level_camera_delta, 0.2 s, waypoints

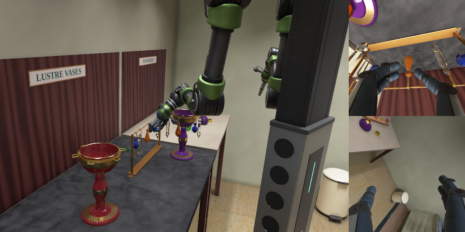R 553 222 1630, 21 50 84, 41 -83 39, 126, tips 0 -75 146, 12 74 147, -12 74 147. L -76 438 1298, -45 85 26, -55 -4 -83, 29, tips 0 24 145, 12 -22 146, -12 -23 146. Base. Camera 1395, 2 27 96, 100 -6 0

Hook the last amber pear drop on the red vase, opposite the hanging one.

R500500500500500500500i500500500m500500500 L490514500507486504499t500499499i500499500m500499500 B500500500
